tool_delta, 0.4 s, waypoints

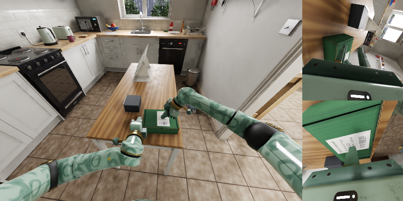R 74 501 388, -46 89 6, -4 4 -100, 0. L -62 457 316, 4 44 90, 2 -90 44, 34. Base. Camera 595, 0 68 73, 100 0 0

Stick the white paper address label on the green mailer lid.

R502505506499500500500 L523506499499501499500 B500501500
